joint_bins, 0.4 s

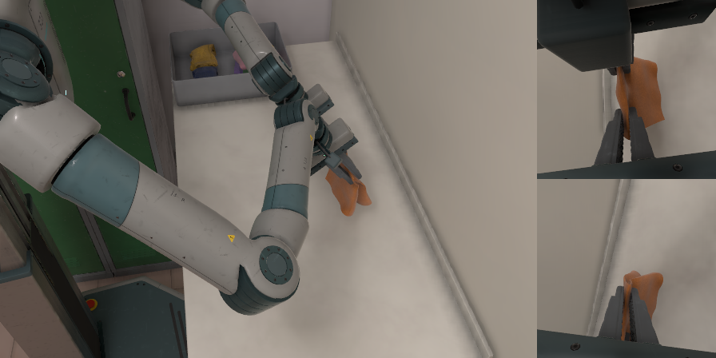R joints 47 32 -67 107 25 -80 -25, 672 -139 171, 56 4 -82, -83 0 -56, 10. L joints 66 18 -95 97 31 -63 -1, 672 -56 171, 55 -27 -79, -82 0 -57, 10. Torso joints 936. Base. Camera 258 -855 1029, 20 65 -73, 95 -30 -1

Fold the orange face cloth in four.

128 128 128 128 128 128 128 13 128 128 128 128 128 128 128 10 128 128 128 128
